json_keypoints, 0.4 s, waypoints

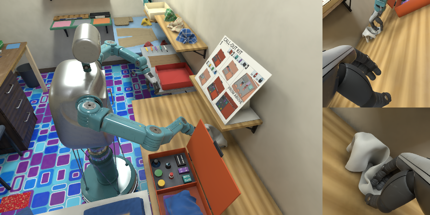R 657 -216 16, 20 -4 -98, 96 -17 21, 17, tips 16 33 123, 21 63 124, 4 67 124. L 437 205 128, 0 -13 -99, -64 76 -10, 40, tips 15 -20 124, 21 -74 125, 4 -74 125. Base. Camera 234 -949 1012, 17 73 -66, 97 -23 0
{"right": {"points": [633.0, -212.0, 133.9, 639.3, -213.0, 12.6, 675.2, -219.5, 20.3], "thumb": [15.6, 32.7, 122.7], "index": [21.1, 63.3, 124.3], "middle": [4.0, 66.9, 124.2]}, "left": {"points": [437.7, 221.1, 247.4, 418.3, 227.8, 125.5, 456.3, 182.2, 131.5], "thumb": [15.2, -19.6, 124.0], "index": [21.0, -74.3, 125.0], "middle": [3.9, -74.2, 125.2]}, "base": [0.0, 0.0, 0.000]}

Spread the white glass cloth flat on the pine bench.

{"right": {"points": [633.4, -212.1, 131.1, 648.0, -214.8, 11.6, 667.3, -218.2, 15.7], "thumb": [16.9, 45.2, 119.4], "index": [20.6, 55.8, 122.3], "middle": [4.0, 61.5, 122.9]}, "left": {"points": [438.3, 221.0, 247.1, 418.7, 227.8, 125.1, 456.9, 182.0, 131.2], "thumb": [15.6, -19.9, 124.0], "index": [21.0, -73.6, 124.9], "middle": [4.0, -74.3, 125.1]}, "base": [0.0, -0.1, 0.000]}
